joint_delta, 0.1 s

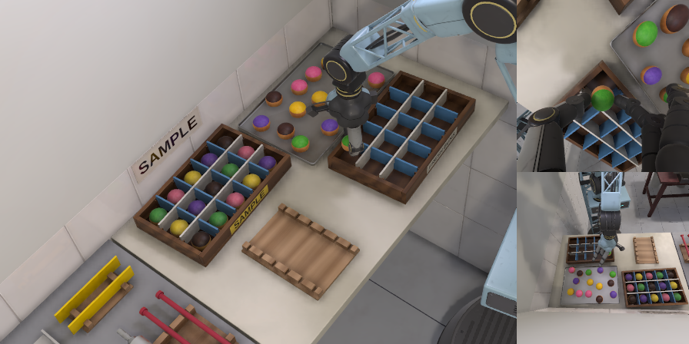R joints -17 19 -24 121 8 40 40, 598 -47 97, 3 -4 -100, 61 -79 5, 38, tips 0 -33 176, 30 111 168, 0 29 178, -30 111 168. Torso joints 438. Base. Camera 39 1065 1508, 39 -51 -77, -87 -48 -13

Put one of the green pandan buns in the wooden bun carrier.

R503508503500505493496485t500501500i500500500m500498500r500503498
